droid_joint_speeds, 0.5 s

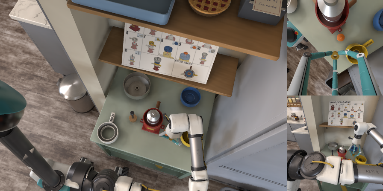R joints 125 95 -95 113 -85 107 -89, 396 -455 170, 0 0 -100, 30 -95 0, 22, tips 0 -16 198, 15 9 199, -17 9 199. Torso joints 193. Base. Camera 84 -379 1474, 37 9 -93, 23 -97 0

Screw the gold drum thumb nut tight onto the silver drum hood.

[-0.02, -0.44, 0.15, -0.16, 0.16, 0.08, -0.91, 0.96, 0.000, 0.000, 0.000, 0.000, 0.000, 0.000, 0.000, 0.000, 0.000, 0.000, 0.000, 0.000, 0.000]
